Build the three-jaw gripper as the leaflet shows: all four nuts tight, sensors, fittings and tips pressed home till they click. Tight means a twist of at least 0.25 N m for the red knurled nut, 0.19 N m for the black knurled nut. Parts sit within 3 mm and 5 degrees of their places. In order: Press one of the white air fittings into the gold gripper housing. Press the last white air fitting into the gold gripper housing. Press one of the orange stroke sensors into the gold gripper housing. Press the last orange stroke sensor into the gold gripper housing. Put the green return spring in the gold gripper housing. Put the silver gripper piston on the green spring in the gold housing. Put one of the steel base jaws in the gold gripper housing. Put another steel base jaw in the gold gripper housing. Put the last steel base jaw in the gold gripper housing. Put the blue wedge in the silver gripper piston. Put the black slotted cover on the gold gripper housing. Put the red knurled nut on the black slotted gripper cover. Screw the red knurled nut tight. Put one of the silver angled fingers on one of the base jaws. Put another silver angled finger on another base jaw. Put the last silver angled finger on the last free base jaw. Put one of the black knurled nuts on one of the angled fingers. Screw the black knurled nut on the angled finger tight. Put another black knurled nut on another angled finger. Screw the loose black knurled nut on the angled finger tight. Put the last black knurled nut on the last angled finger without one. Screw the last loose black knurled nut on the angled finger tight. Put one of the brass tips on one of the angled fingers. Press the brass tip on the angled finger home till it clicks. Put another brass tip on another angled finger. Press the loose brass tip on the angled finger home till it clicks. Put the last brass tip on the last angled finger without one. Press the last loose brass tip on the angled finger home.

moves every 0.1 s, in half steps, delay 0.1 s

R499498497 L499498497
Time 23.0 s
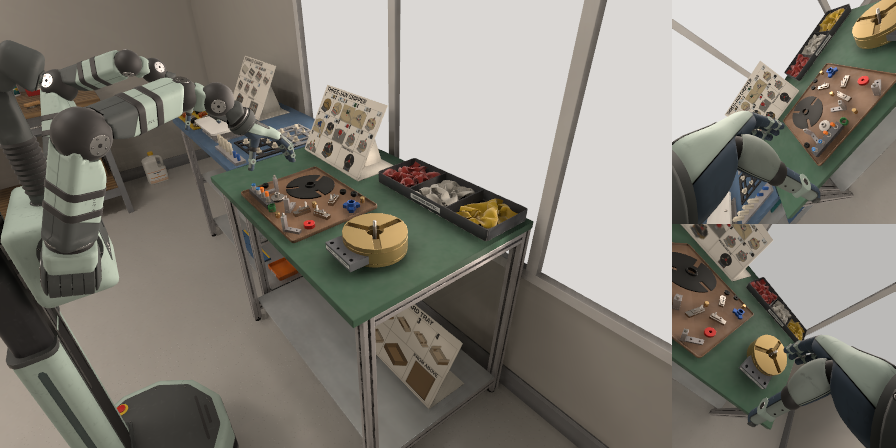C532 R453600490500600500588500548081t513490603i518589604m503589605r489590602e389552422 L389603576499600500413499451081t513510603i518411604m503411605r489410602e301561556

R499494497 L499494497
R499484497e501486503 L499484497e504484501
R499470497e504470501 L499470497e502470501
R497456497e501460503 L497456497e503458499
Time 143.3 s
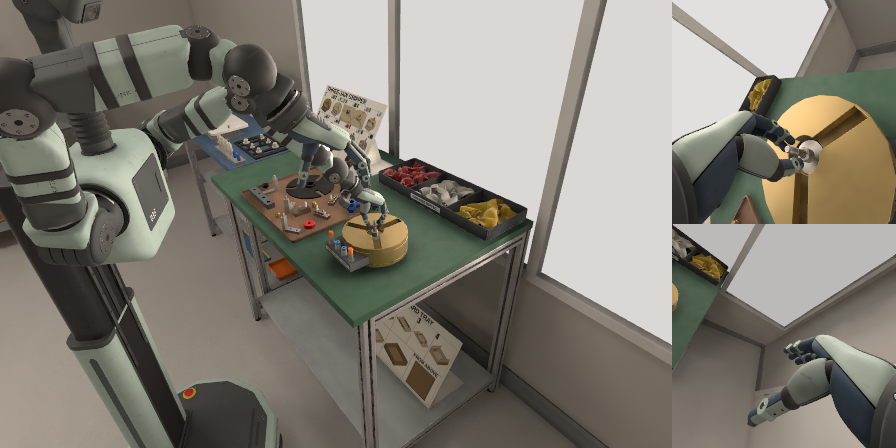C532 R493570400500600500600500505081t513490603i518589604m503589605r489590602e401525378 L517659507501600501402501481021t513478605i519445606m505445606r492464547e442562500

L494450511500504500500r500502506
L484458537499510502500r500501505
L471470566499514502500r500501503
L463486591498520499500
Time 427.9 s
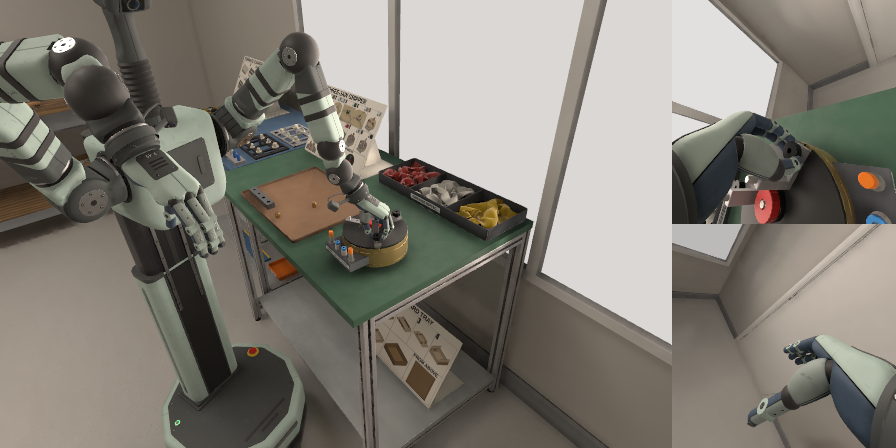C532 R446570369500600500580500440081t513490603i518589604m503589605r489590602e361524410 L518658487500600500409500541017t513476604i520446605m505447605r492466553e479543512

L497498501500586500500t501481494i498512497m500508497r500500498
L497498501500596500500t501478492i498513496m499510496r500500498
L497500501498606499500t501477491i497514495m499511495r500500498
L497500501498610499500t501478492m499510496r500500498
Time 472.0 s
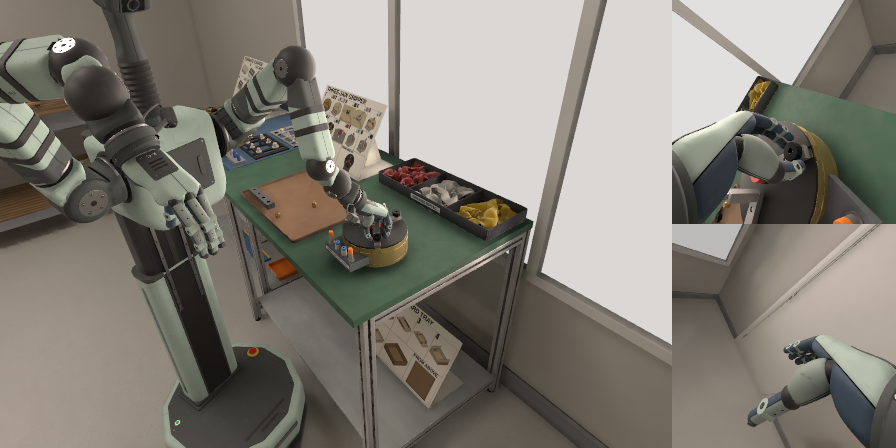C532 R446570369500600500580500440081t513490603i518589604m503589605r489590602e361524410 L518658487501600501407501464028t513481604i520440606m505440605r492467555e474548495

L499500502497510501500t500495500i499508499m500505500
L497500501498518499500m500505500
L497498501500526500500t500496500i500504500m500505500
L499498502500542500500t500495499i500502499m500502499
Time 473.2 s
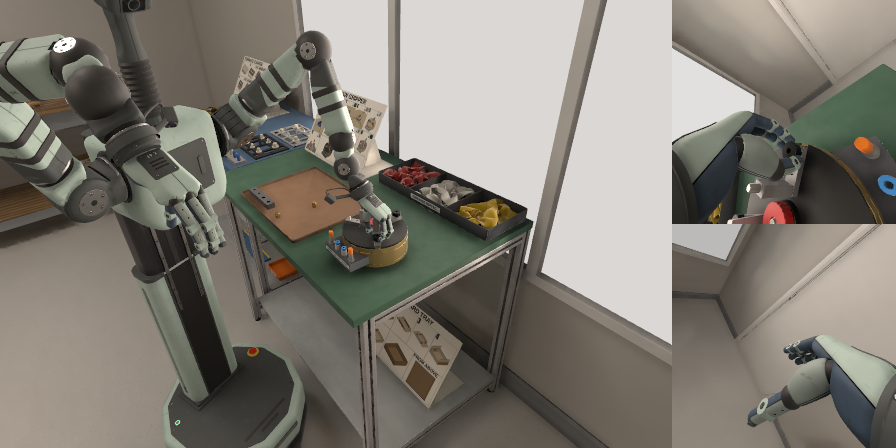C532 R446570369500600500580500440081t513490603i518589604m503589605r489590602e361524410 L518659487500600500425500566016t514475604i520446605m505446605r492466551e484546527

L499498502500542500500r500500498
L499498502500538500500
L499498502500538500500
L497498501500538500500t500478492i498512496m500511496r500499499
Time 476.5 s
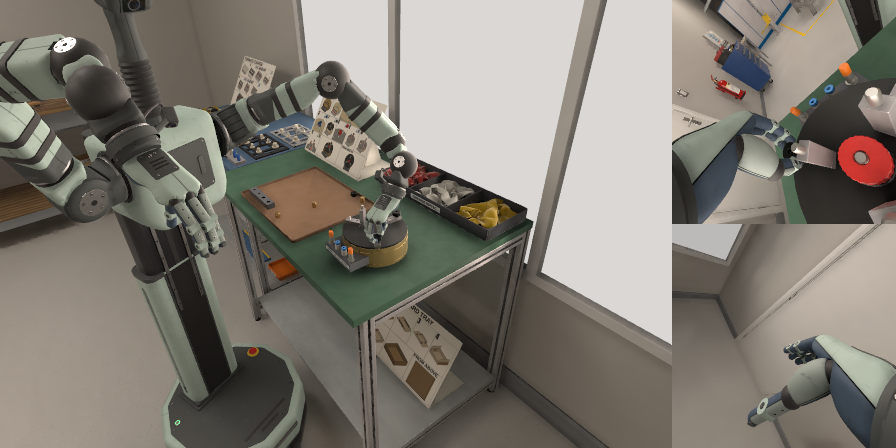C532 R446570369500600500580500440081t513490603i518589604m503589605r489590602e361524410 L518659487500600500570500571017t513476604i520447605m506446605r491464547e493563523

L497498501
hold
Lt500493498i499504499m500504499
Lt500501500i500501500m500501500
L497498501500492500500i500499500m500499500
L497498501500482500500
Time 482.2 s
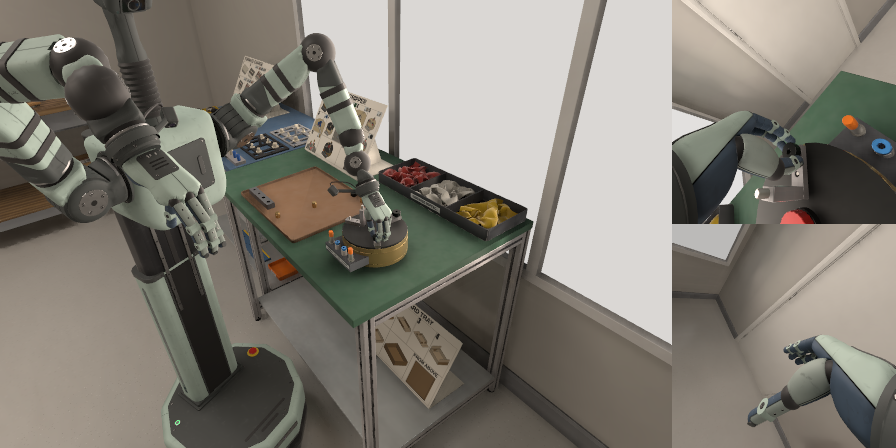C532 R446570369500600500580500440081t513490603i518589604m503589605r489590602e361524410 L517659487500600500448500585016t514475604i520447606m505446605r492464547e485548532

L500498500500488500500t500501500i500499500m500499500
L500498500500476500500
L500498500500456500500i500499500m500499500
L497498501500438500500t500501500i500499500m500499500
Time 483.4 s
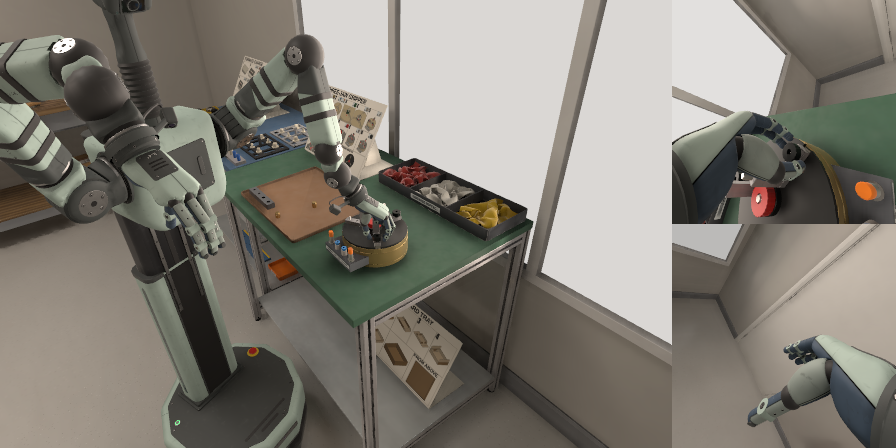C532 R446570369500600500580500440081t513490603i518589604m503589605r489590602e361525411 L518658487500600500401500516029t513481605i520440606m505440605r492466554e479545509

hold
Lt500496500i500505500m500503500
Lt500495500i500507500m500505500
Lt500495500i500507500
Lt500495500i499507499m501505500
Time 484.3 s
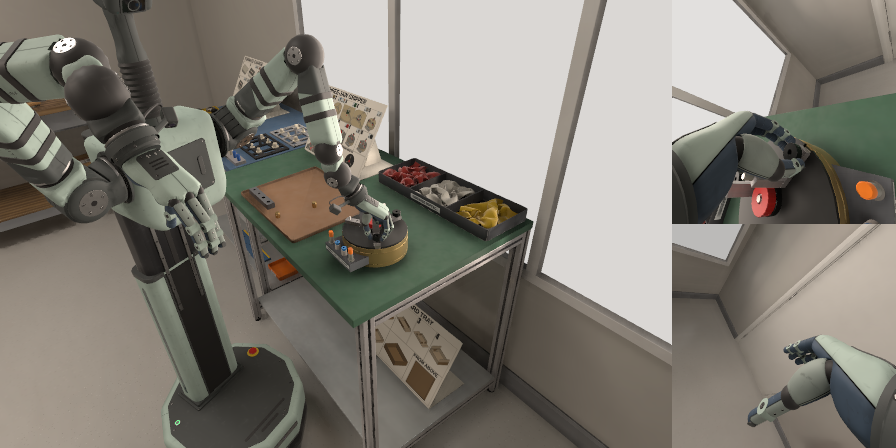C532 R446570369500600500580500440081t513490603i518589604m503589605r489590602e361525411 L518658487501600500401500516020t513479605i520447605m506446606r492466555e479545509

L497500501500504500500t502477492i498512496m500509496
L497500501502514501500t502477492i498513496m500510496
L497498503502522501500i498513495r500500498
L497498503500526500500t501475490i498514494m499511495r500500498
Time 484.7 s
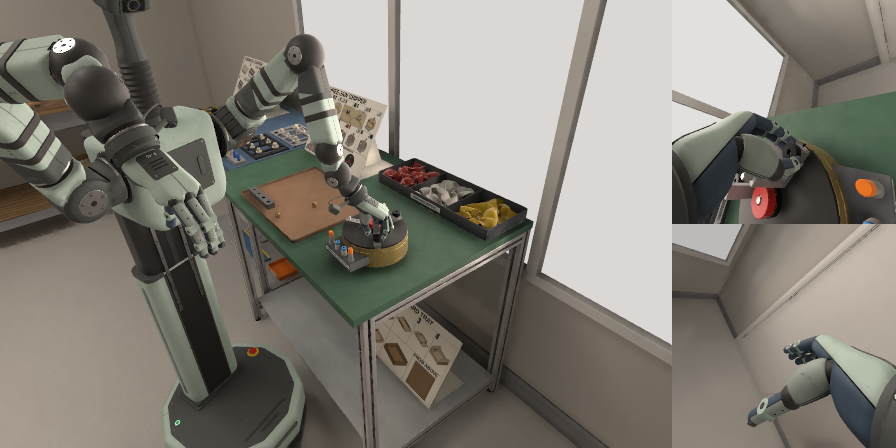C532 R446570369500600500580500440081t513490603i518589604m503589605r489590602e361525411 L518659487500600501402500521016t514476604i520448606m505446605r492466553e480544510

L497500501500526500500r500500498
L497500501500524500500r500500498
L497498501500524500500i497515495r500500498
L497498501500526500500t498476491m501510496r500499498
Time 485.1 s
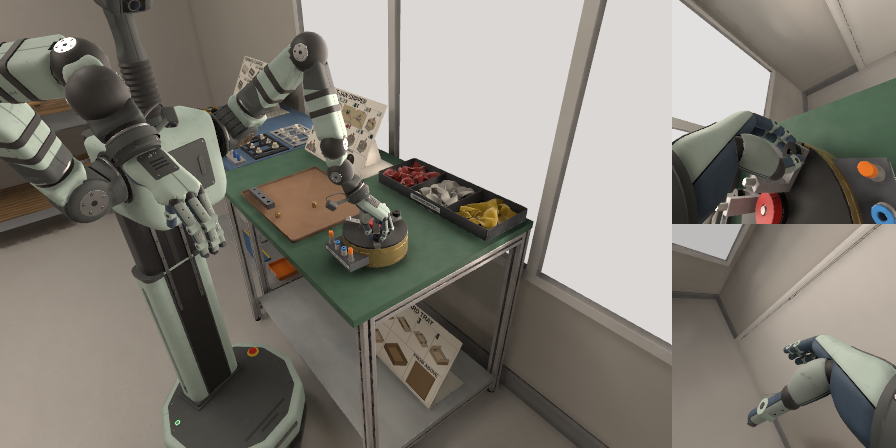C532 R446570369500600500580500440081t513490603i518589604m503589605r489590602e361525411 L518659487500600501408500538015t516475604i520447605m504447604r492466550e481544517

L499498502500526500500
L499498502500526500500
L497498501500522500500t496476490r500499499
hold
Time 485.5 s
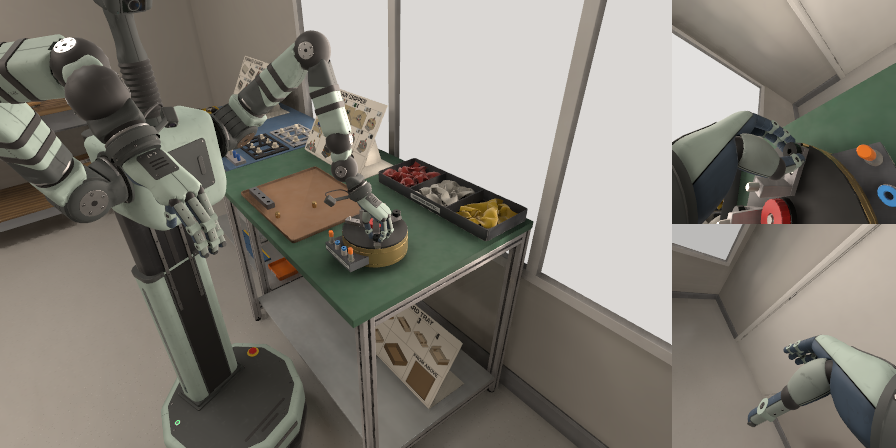C532 R446570369500600500580500440081t513490603i518589604m503589605r489590602e361525411 L518659487500600501417500555016t517475604i519446606m505447605r492465548e483545524

Lt494477490r500499499
hold
hold
Lt493477490r500499499
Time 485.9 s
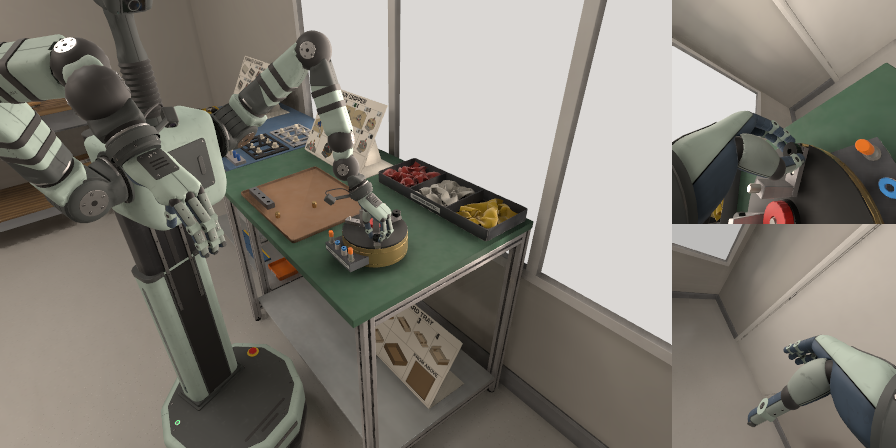C532 R446570369500600500580500440081t513490603i518589604m503589605r489590602e361525411 L518659487500600501419500559016t517475604i519446606m505447605r492464547e483545525

hold
hold
hold
L497498501500514500500
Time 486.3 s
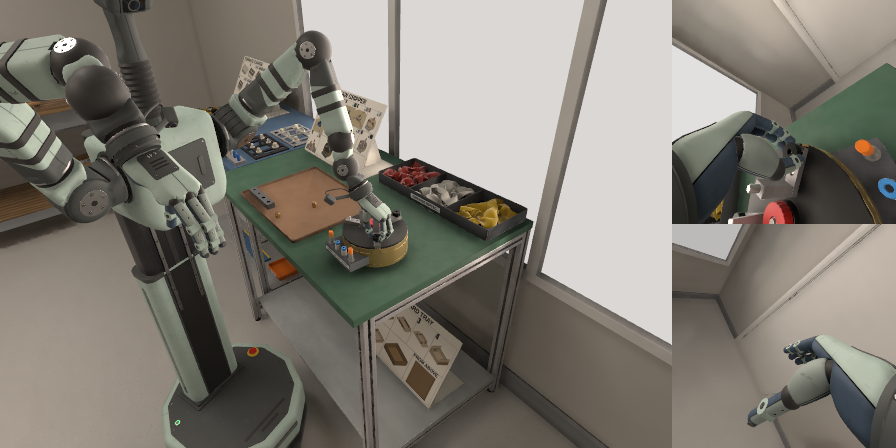C532 R446570369500600500580500440081t513490603i518589604m503589605r489590602e361525411 L517659487500600501419500559016t516475604i519447606m505447605r492463547e483545525

L497498501500524500500t493476491
hold
L497498501500506500500
Lt493476490i499515495
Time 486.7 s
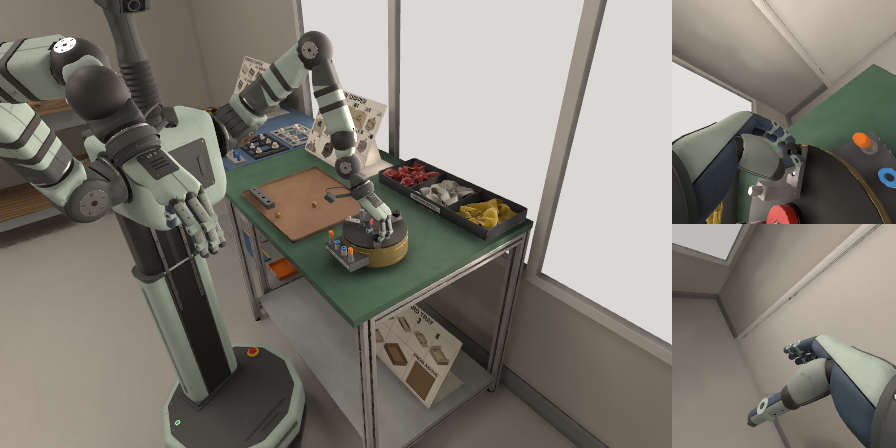C532 R446570370500600500580500440081t513490603i518589604m503589605r489590602e361525411 L517659487500600501425500566016t515476604i519447606m505447605r492463547e484546528

hold
L496498501500504500500
L496498501499510502500t500477491
L496498501499518502500
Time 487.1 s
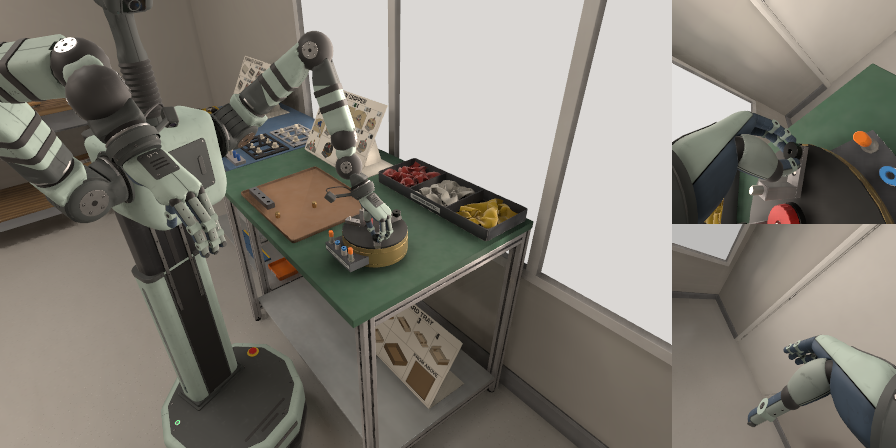C532 R446570369500600500580500440081t513490603i518589604m503589605r489590602e361525411 L518659487500600501427499568015t509475604i521447606m505447605r492463547e484546529

L496498499500522500500t501477491
L496498499500520500500
L496498499500512500500
L496498499500506500500t501477491
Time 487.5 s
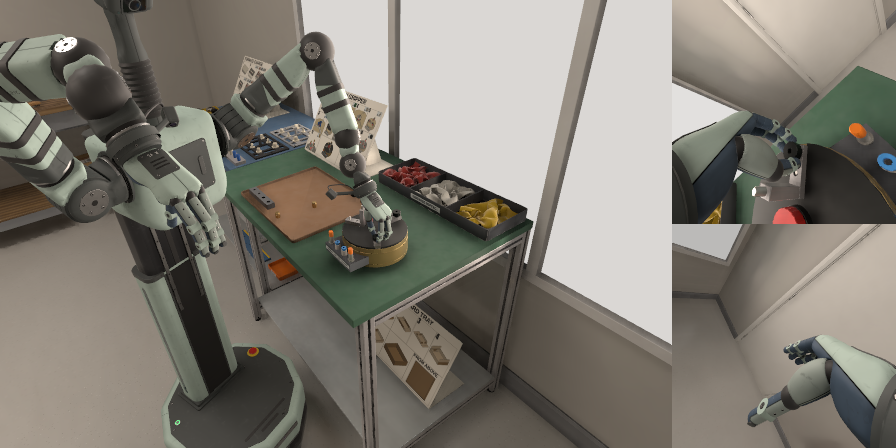C532 R446570370500600500580500440081t513490603i518589604m503589605r489590602e361525411 L518659487500600501435499576015t510475604i522447606m505447605r492463547e485547531

hold
hold
L496498499500510500500
L496498499500518500500t502477491i496515494
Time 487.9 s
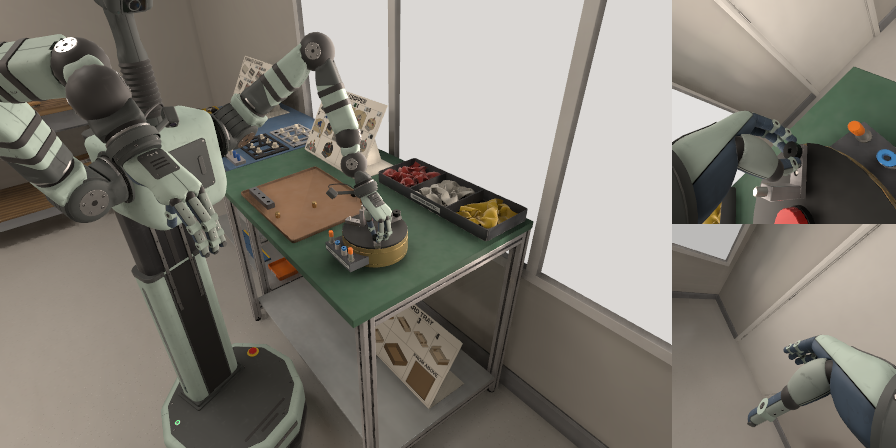C532 R446570370500600500580500440081t513490603i518589604m503589605r489590602e361525411 L518659487500600501437499578015t510475604i522447606m505448605r492463547e485547531

L496498499500522500500
L494498498500520500500
L494498498500514500500
hold
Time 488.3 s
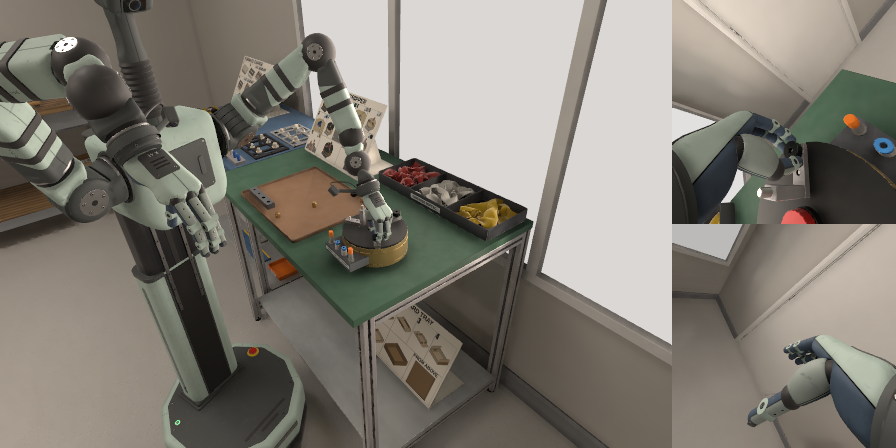C532 R446570370500600500580500440081t513490603i518589604m503589605r489590602e361525411 L518659487500600501449499586015t513475604i521446606m505448605r492463547e486548533

hold
L494498498500510500500
L494496498500516500500
hold
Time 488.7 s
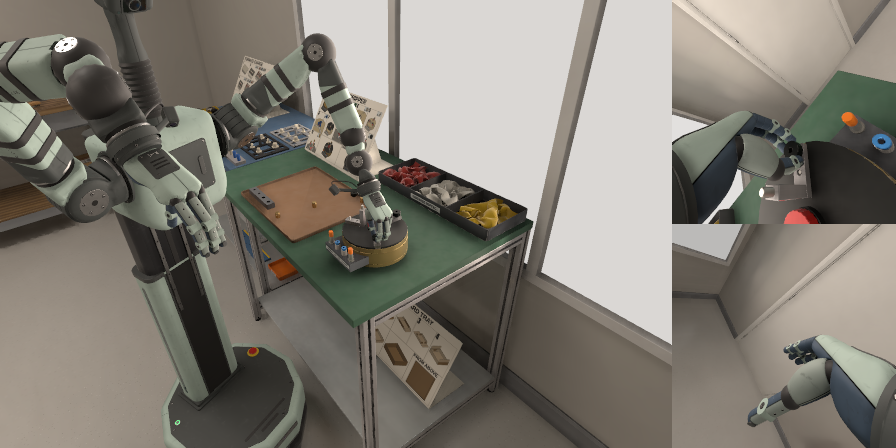C532 R446570370500600500580500440081t513490603i518589604m503589605r489590602e361525411 L518659487500600501454499589015t514475604i521446606m504449604r492463547e486549534

Lt497477491i497517494m500507497
L494496498498502499500
hold
L494498498
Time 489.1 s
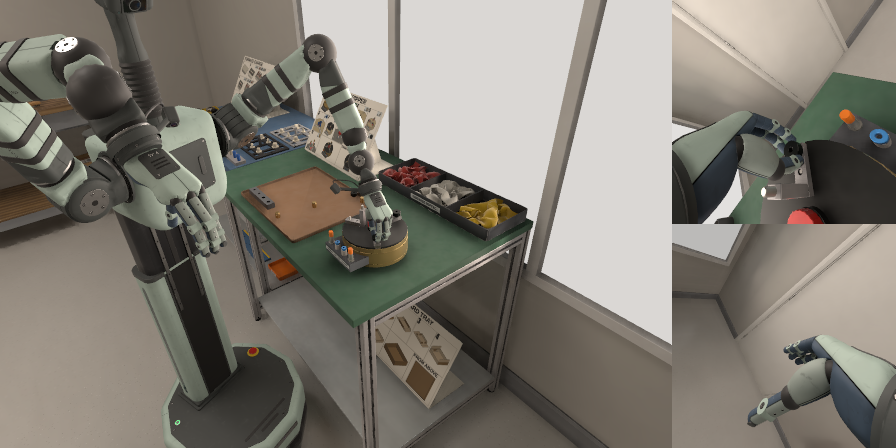C532 R446570370500600500580500440081t513490603i518589604m503589605r489590602e361525411 L518659487500600501456499590015t515475604i522447606m504449605r492463547e486549534

L494498498500502500500t497482494i497512496m501506497
Lt499494498i499504499m500502499
Lt500501500i500499500m500499500
hold
Lt499501500i500499500m500498500
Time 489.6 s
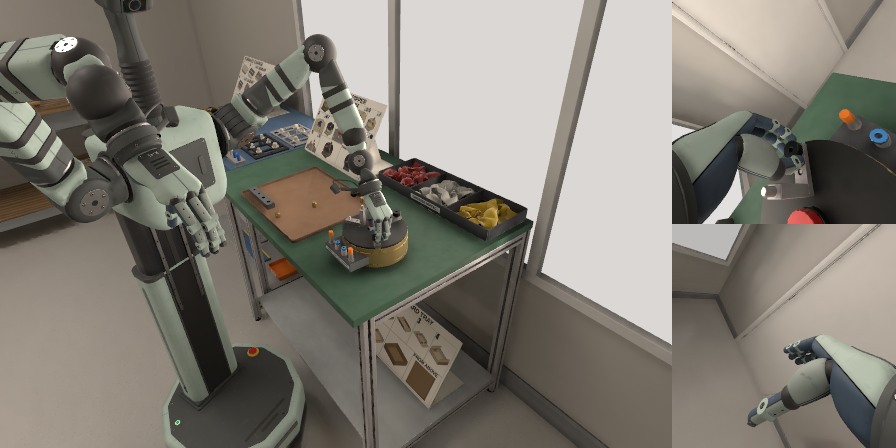C532 R446570370500600500580500440081t513490603i518589604m503589605r489590602e361524411 L518659487500600501456499590017t515476604i522445606m504448605r492463547e486549534

hold
Lt499503500i500497500m500497500
Lt499506500i499494499m501493500r500501502
L496498499t498506500i498495499m501492500r500502505
Lt498502500i498498499m501493500r500502506
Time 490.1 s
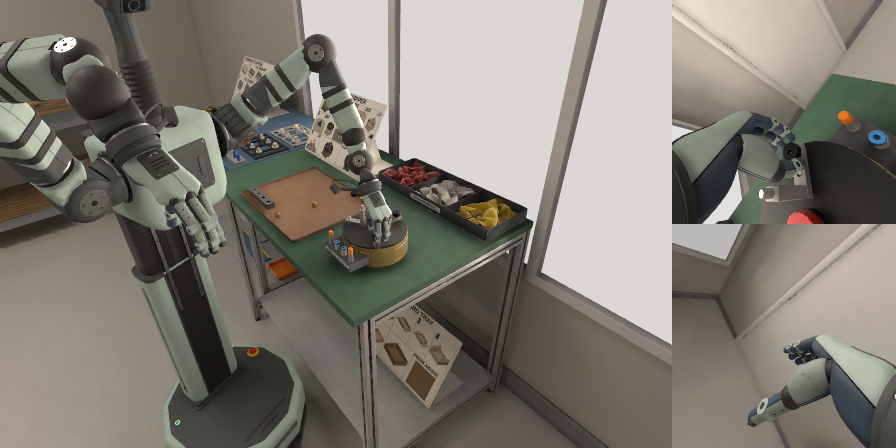C532 R446570369500600500580500440081t513490603i518589604m503589605r489590602e361525411 L517659487500600501457499590026t514480604i522441606m504443605r492464547e486549534

Li499500500m501498500r500502506
Lm501501500r500501504
Lr500500503
hold
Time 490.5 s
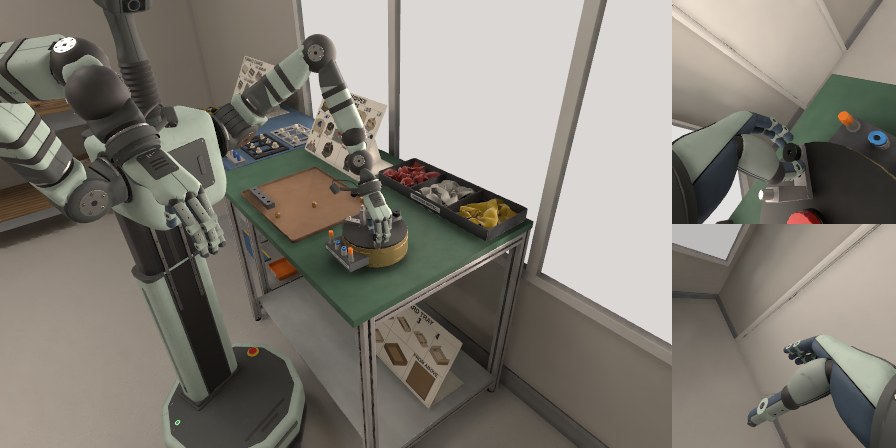C532 R446570369500600500580500440081t513490603i518589604m503589605r489590602e361525411 L517659487500600501457499590029t513481604i520440605m505440605r492466555e486549534

Lr500500501
hold
L497494501
L497490501
L497484501
L497478501
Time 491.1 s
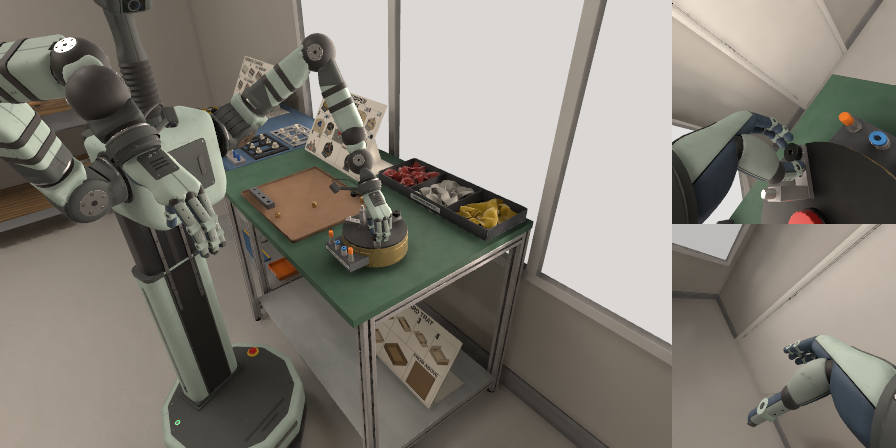C532 R446570369500600500580500440081t513490603i518589604m503589605r489590602e361525411 L517658487500600501457499590029t513481604i520440605m505440605r492466555e485548534

L498470499
L498462499
L497454501
L498446506500496500500
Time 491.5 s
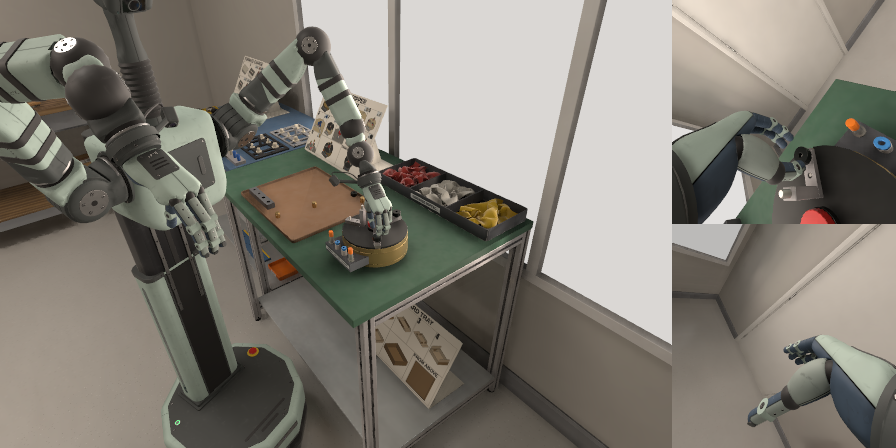C532 R446570369500600500580500440081t513490603i518589604m503589605r489590602e361525411 L517652487500600501457499590029t513481604i520440605m505440605r492466555e482544535

L497442516500486500500
L494444532500472500500
L492462548500454500500
L492482561500442500500
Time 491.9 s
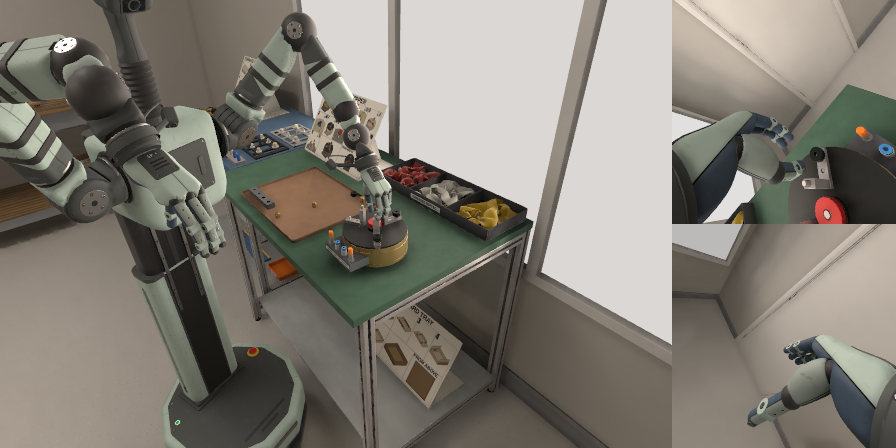C532 R446570369500600500580500440081t513490603i518589604m503589605r489590602e361525411 L517640490500600501447500585029t513481604i520440605m505440605r492466555e473535539

L492492567500436500500
L492494569500434500500
L492494569502434501500
L492494567502436501500
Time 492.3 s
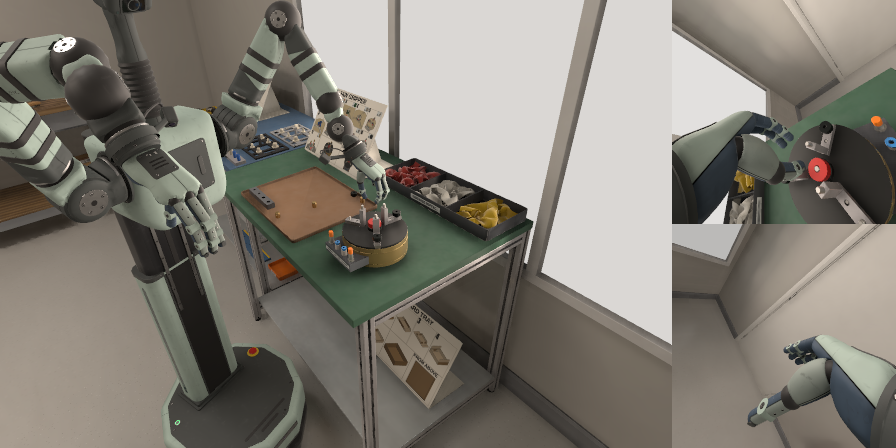C532 R446570370500600500580500440081t513490603i518589604m503589605r489590602e361525410 L515637504500600500414500551029t513481604i520440605m505440605r492466555e465529539

L490494566500436500500
L490496566501436498500
L490504566501436498500
L490512566500436500500
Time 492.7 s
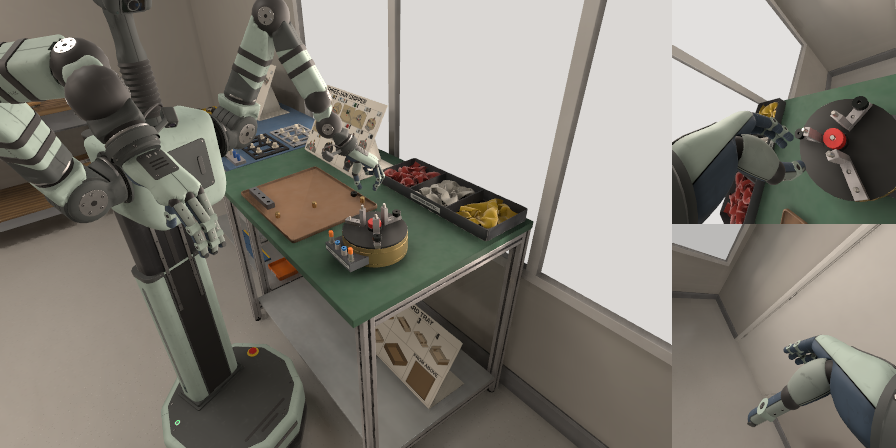C532 R446570369500600500580500440081t513490603i518589604m503589605r489590602e361525410 L514636519500600500400500505029t513481604i520440605m505440605r492466555e459525531

L491520565500436500500
L492524567500436500500
L492526567500436500500e535526465
L491526565500436500500
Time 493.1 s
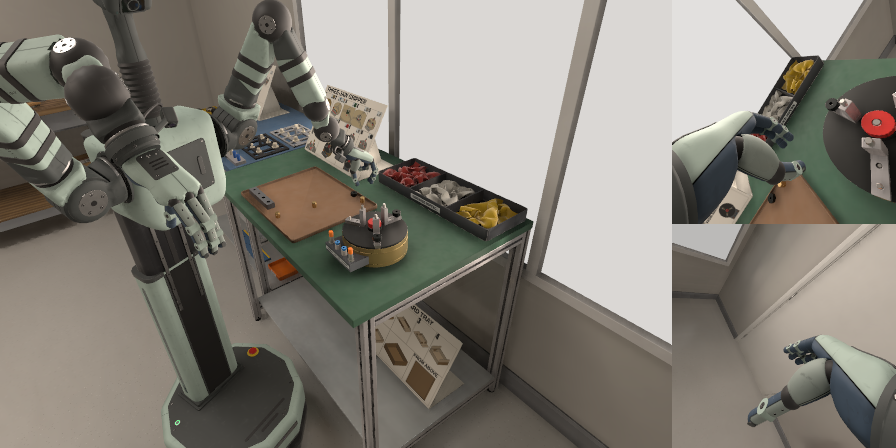C532 R446570369500600500580500440081t513490603i518589604m503589605r489590602e361525410 L512640533500600501409500458029t513481604i520440605m505440605r492466555e463527520

L490528566500436500500
L490528568500436500500
L490528566500436500500
L491528565501438498500
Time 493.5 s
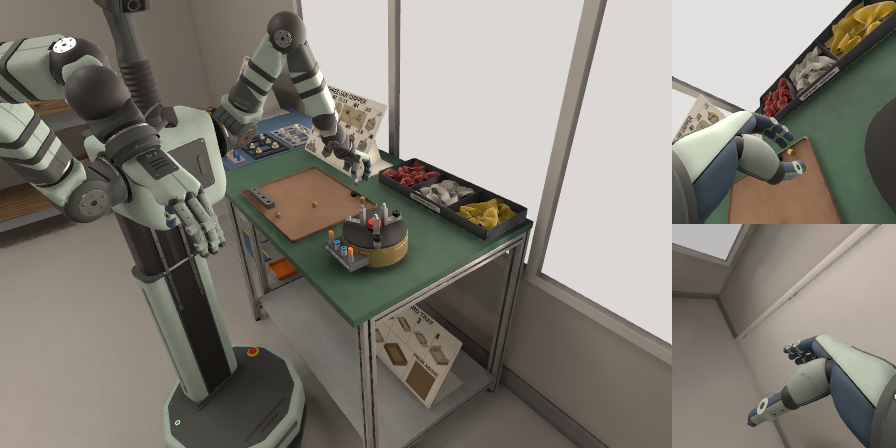C532 R446570369500600500580500440081t513490603i518589604m503589605r489590602e361524410 L510646548500600500439500421029t513481604i520440605m505440605r492466555e471534517

L491528565501438498500
L490528566500438500500
L490530566500436500500
L491530565500438500500
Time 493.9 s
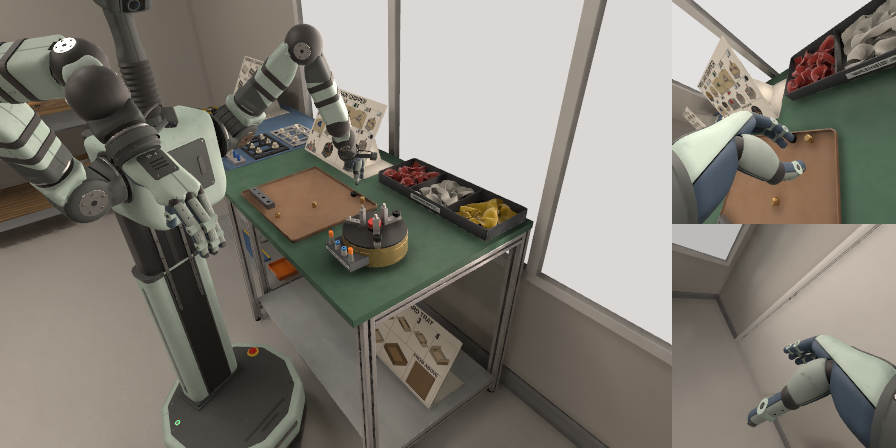C532 R446570369500600500580500440081t513490603i518589604m503589605r489590602e361524410 L508653562500600500483500401029t513481604i520440605m505440605r492466555e480542521

L489532564500438500500
L489532564500438500500
L492530563500440500500
L491528558500444500500
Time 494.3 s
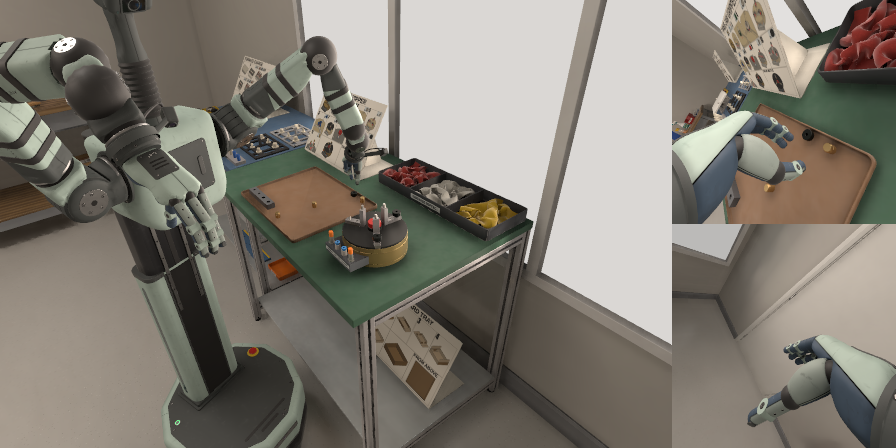C532 R446570369500600500580500440081t513490603i518589604m503589605r489590602e361524410 L506660576500600500530500405029t513481604i520440605m505440605r492466555e487550531

L491528552500450500500
L492530544500458500500
L493536527500472500500
L496540513501486498500
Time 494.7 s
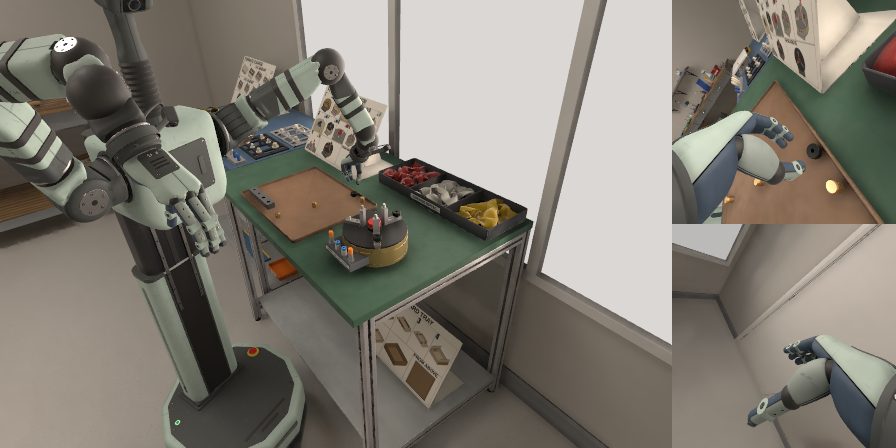C532 R446570370500600500580500440081t513490603i518589604m503589605r489590602e361524410 L505667587499600500564501423029t513481604i520440605m505440605r492466555e491560542

L498532506
L497518501500500500500
L496508499
hold
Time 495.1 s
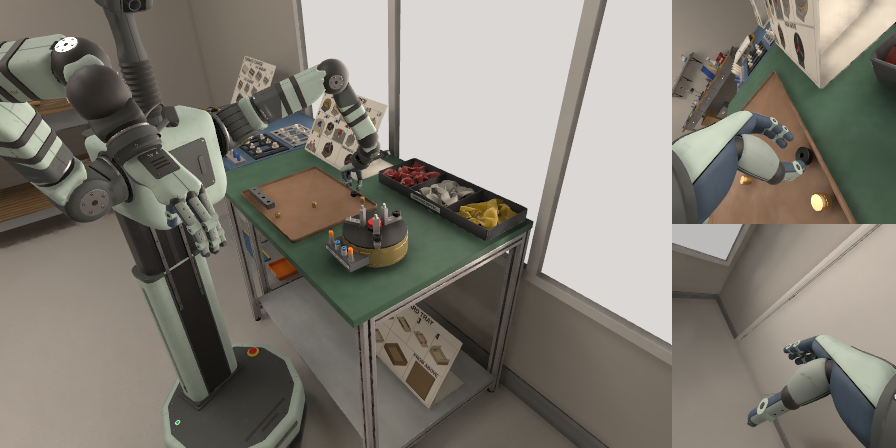C532 R446570370500600500580500440081t513490603i518589604m503589605r489590602e361524410 L504674590500600501569501427029t513481604i520440605m505440605r492466555e493567545

hold
hold
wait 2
L499498497
hold
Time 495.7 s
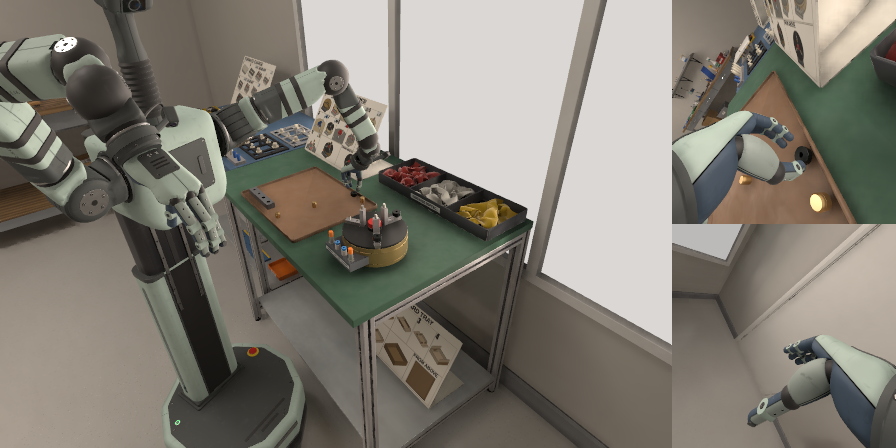C532 R446570370500600500580500440081t513490603i518589604m503589605r489590602e361524410 L504674589500600500568501427029t513481604i520440605m505440605r492466555e493567545

hold
hold
L497504501t500504500i500496500m500496501
L497512501
L497520501t500503500
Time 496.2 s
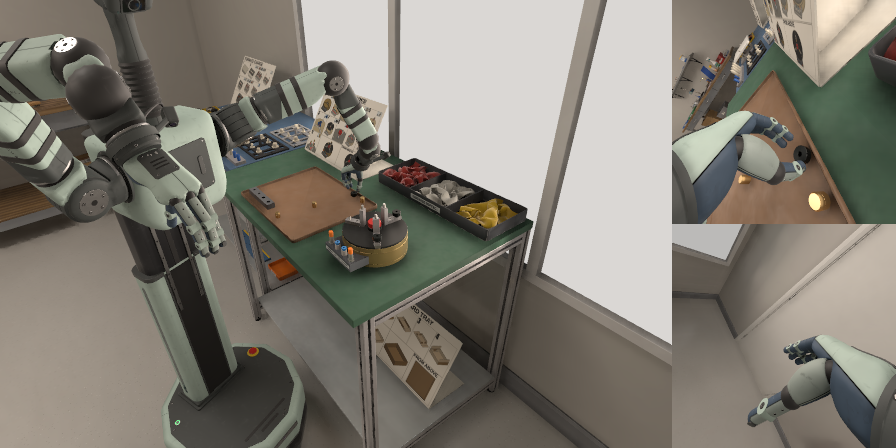C532 R446570370500600500580500440081t513490603i518589604m503589605r489590602e361524410 L504675589500600500568501427032t513483604i520438605m505438605r492466555e494567545

L497522501m500499500
L497520501501500498500
L498514499
L496508499
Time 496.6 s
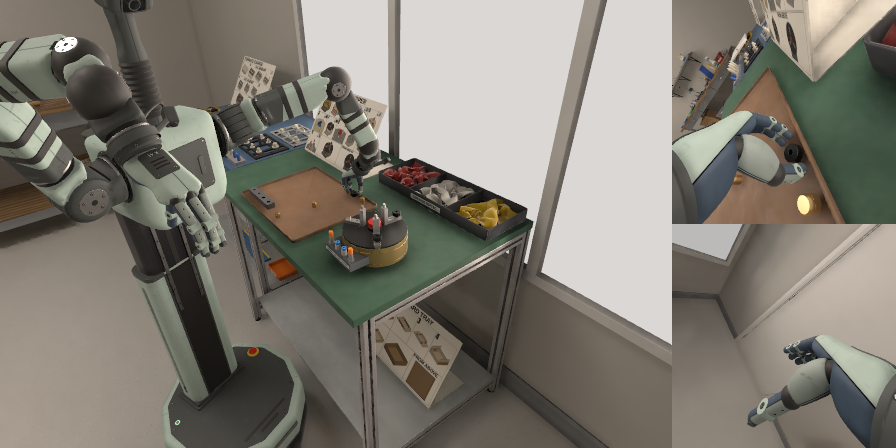C532 R446570370500600500580500440081t513490603i518589604m503589605r489590602e361524410 L505680590500600501568501427036t513485604i520436605m505436605r492466555e495571545

hold
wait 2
Lt500496500i500504500m500504500
Lt500495500i500505500m500505500
Lt500495500i500505500m500505500
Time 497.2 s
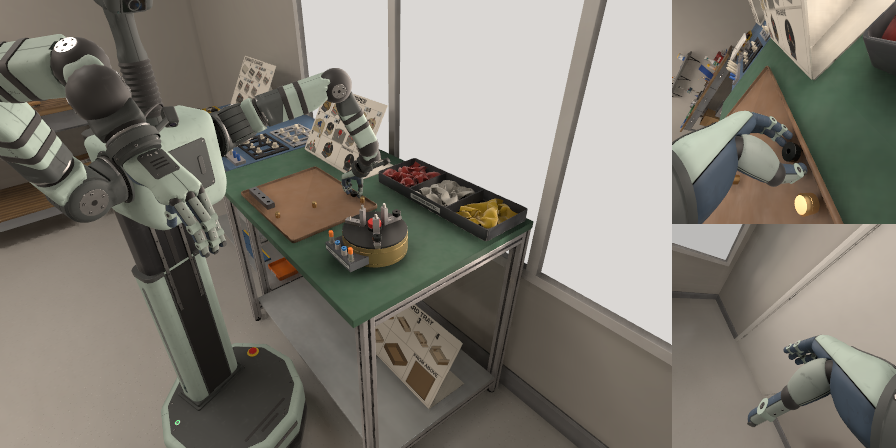C532 R446570370500600500580500440081t513490603i518589604m503589605r489590602e361524410 L504681590500600501568500427033t513483604i520438605m505438605r492466555e495572545

Lt500496500i500506500m500506500
Lt500496500i500506500m500506500
Lt500496500i500506500m500506500
Lt500496500i499506500m500506500
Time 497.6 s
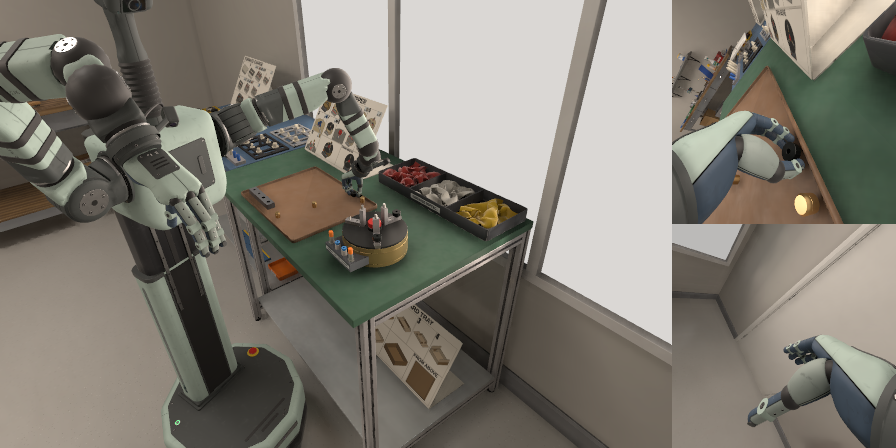C532 R446570370500600500580500440081t513490603i518589604m503589605r489590602e361524410 L504681590500600501568500427022t513479604i520444605m505444606r492466555e495572545

L497498501t500501500i499506500m500501500
Lt500497499i499502499m500502498
L498498499t501492498i499503499m500504498r500500499
Lt501486496i499503498m500506497r500500497
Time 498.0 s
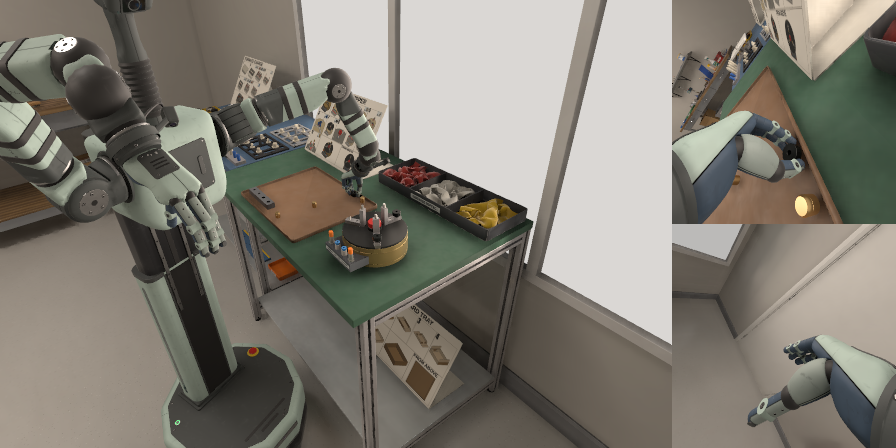C532 R446570370500600500580500440081t513490603i518589604m503589605r489590602e361524410 L504680590500600501568500427019t513479605i520449606m505446606r492466555e495572545

Lt501489498i500503499m500504499
Li500504499m500505499
Lr500500498
L498494499m499506498r500500498
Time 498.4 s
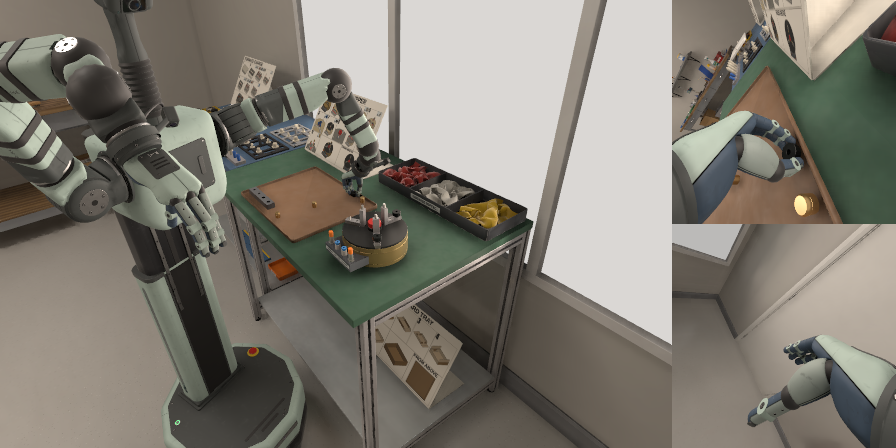C532 R446570370500600500580500440081t513490603i518589604m503589605r489590602e361524410 L505681590500600501568500427018t513477604i520448605m506446606r492466553e495572545

L498490499
L497488501t500490497i499505498r500500498
L496482501r500500498
L496476501
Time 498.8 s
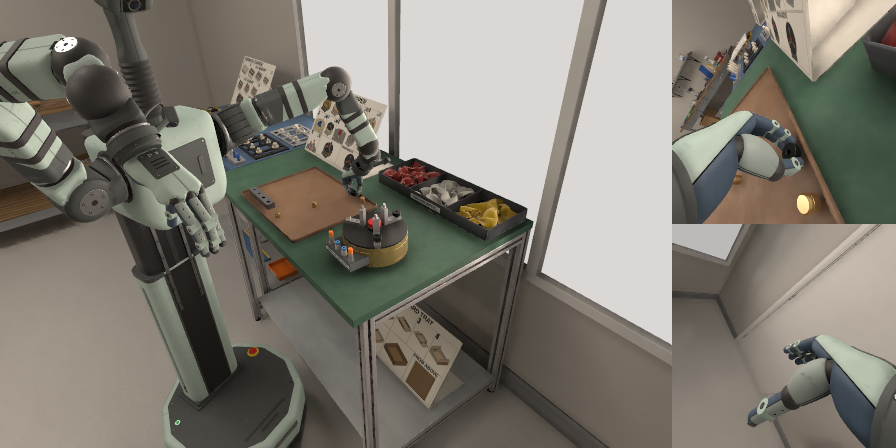C532 R446570370500600500580500440081t513490603i518589604m503589605r489590602e361524410 L505679590500600501568500427017t513477605i520448605m505447606r492466551e495571545

L499466496t500489497r500499498
L501458490502502501500
L507456473502508501500
L516460446500518500500
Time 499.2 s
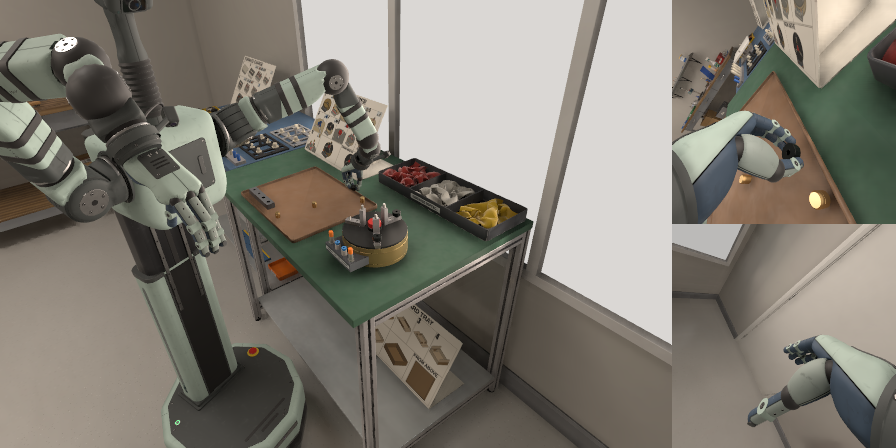C532 R446570370500600500580500440081t513490603i518589604m503589605r489590602e361524410 L505673589500600501568501427017t513477604i520448605m505446606r492465548e493565544

L523468430500522500500m500506497r500499499
L523478425500524500500
L520492433499522502500m500507497
L518506447499516502500t501488497
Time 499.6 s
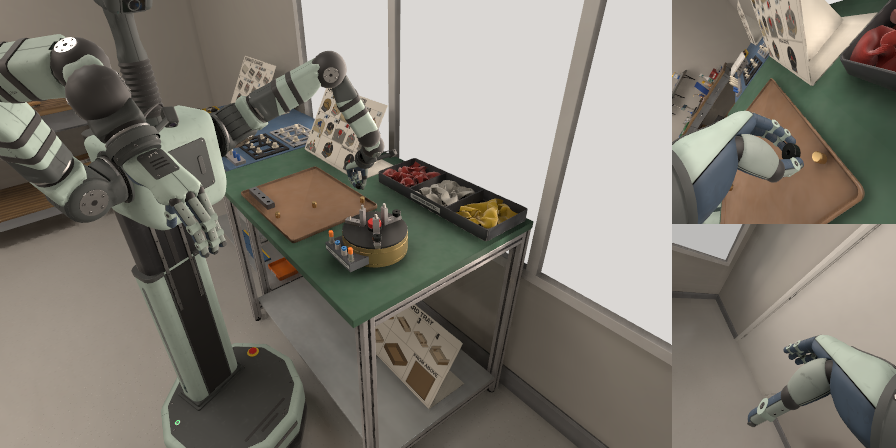C532 R446570369500600500580500440081t513490603i518589604m503589605r489590602e361524410 L510666575500600501556501417017t513477604i520448605m505447605r492464547e492559534

L511514466500510500500
L503516484500506500500
L500512494i499505499
Lt500487497
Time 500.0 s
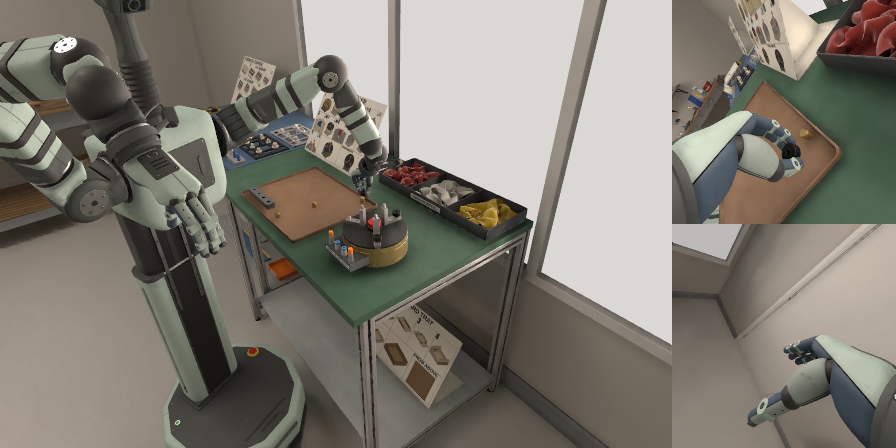C532 R446570369500600500580500440081t513490603i518589604m503589605r489590602e361524410 L513668567499600501548502412017t513477604i520448605m505447605r492464547e493561528

L497500501499500497500
hold
L497498501500500500500
L498498499 B501498502
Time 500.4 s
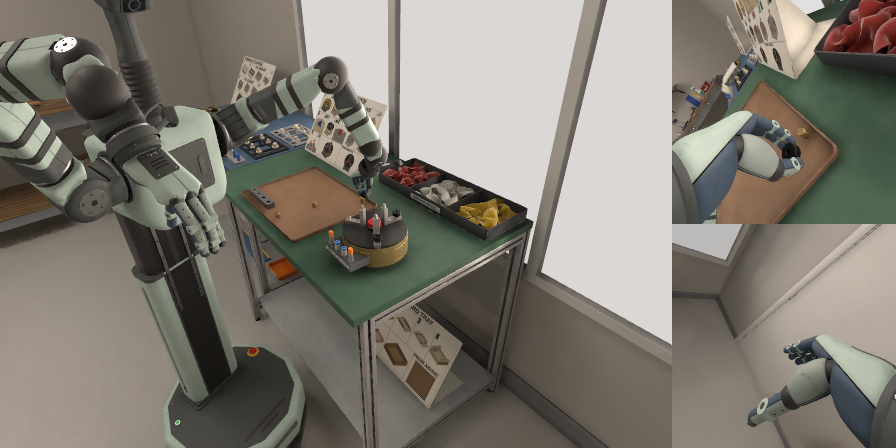C532 R446570370500600500580500440081t513490603i518589604m503589605r489590602e361524411 L513669567500600501548501412017t512477605i520448605m505447605r492464547e493561528

B504493509
B510486518
B515479527
B520473535
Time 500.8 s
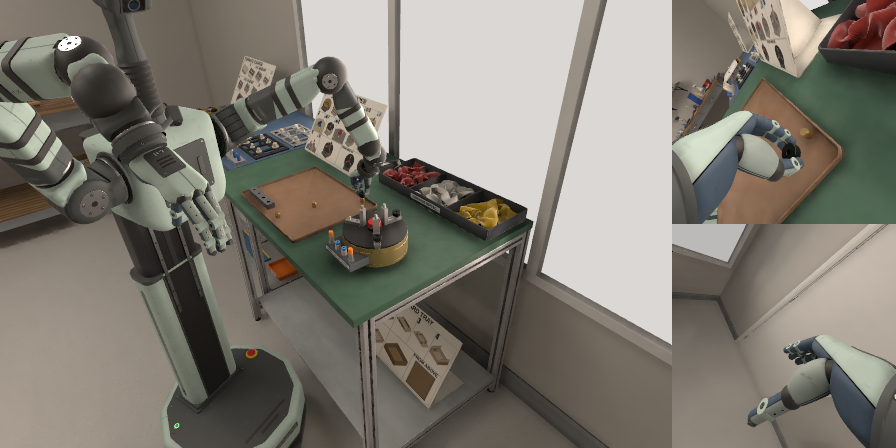C532 R451570368500600500582500443081t513490603i518589604m503589605r489590602e366525403 L510670568500600501551501414017t512477605i520448605m505447605r492464547e491561527

B524466544
B529460552
B533456558
B535453563
